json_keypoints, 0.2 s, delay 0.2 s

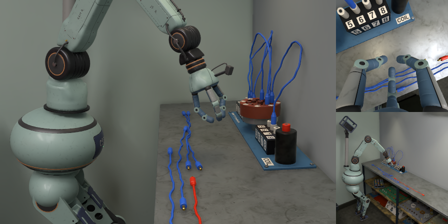R 475 -270 119, 34 -19 -92, -76 -62 -16, 25, tips 0 -20 147, 18 10 146, -18 10 146. Base. Camera 331 -1387 432, 0 97 -25, 100 -1 -5
{"arm": {"points": [433.5, -247.4, 229.8, 491.8, -255.6, 122.9, 457.5, -283.7, 115.7], "thumb": [0.0, -20.5, 146.7], "index": [17.7, 10.2, 146.3], "middle": [-17.8, 10.0, 146.5]}, "base": [0.0, 0.0, 0.000]}

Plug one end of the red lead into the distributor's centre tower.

{"arm": {"points": [418.1, -369.8, 233.0, 454.5, -369.2, 116.5, 412.0, -383.2, 111.8], "thumb": [0.0, -21.0, 146.8], "index": [18.2, 10.0, 146.3], "middle": [-17.7, 10.0, 146.5]}}
